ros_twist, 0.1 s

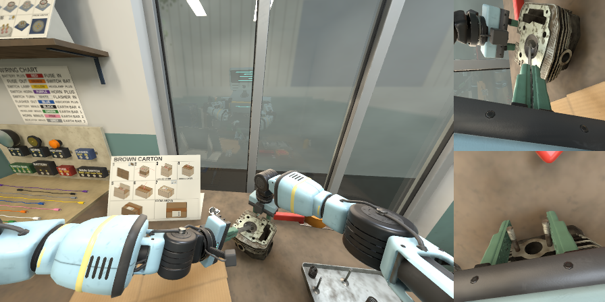R 664 -219 39, 1 1 -100, -74 -67 -2, 47. L 537 -74 148, 55 -66 -51, -34 38 -86, 1. Base. Head -7 23. Camera 204 -11 570, 91 -12 -39, -13 -99 0

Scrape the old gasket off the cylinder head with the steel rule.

right_twist: {linear: {x: 0.000, y: 0.000, z: 0.000}, angular: {x: 0.00, y: 0.00, z: 0.00}}
right_gripper: {position: 0.037}
left_twist: {linear: {x: 0.165, y: -0.180, z: -0.040}, angular: {x: 0.00, y: 0.00, z: 0.00}}
left_gripper: {position: 0.000}
cmd_vel: {linear: {x: 0.000, y: 0.000}, angular: {z: 0.00}}
head: {pan: 0.00, tilt: 0.00}
